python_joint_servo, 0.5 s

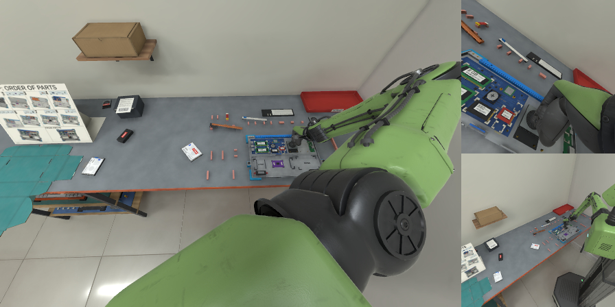R joints -64 97 94 -20 125, 327 -548 27, -6 5 -100, 85 -53 -8, 0, tips 21 43 81, 19 39 121, 6 44 75, -10 40 66. Torso joints 748. Base. Camera 103 -32 688, 44 -28 -85, -53 -85 0
arm.servo_j([-1.112, 1.690, 1.634, -0.342, 2.186])
arm.gripper.move(0.000)
arm.move_thumb(0.021, 0.043, 0.081)
arm.move_index(0.019, 0.039, 0.121)
arm.move_middle(0.006, 0.044, 0.075)
arm.move_ring(-0.010, 0.040, 0.066)
torso.move(0.748)
base.move(0.000, 0.000, 0.000)

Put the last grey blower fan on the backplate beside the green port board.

arm.servo_j([-1.097, 1.668, 1.644, -0.358, 2.162])
arm.move_thumb(0.021, 0.044, 0.081)
arm.move_index(0.016, 0.054, 0.126)
arm.move_middle(0.007, 0.044, 0.075)
torso.move(0.800)
